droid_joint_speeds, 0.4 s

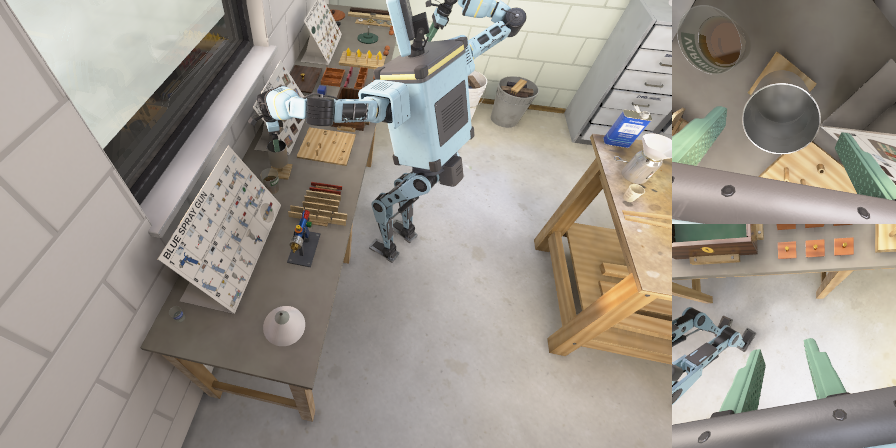R joints 78 125 -30 131 131 -80 158, 269 -416 1162, 26 21 -94, 65 -76 1, 40. L joints 7 114 -1 96 112 -70 63, 416 554 995, 1 0 -100, 84 -54 1, 110. Torso joints 439. Base. Camera -654 1340 2079, 40 -45 -79, -74 -67 1

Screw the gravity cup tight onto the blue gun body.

[0.00, 0.00, 0.00, 0.00, 0.00, 0.00, 0.00, 0.63, -0.10, -0.05, -0.01, 0.05, -0.08, 0.12, 0.06, 0.00, 0.000, 0.000, 0.000, 0.000]
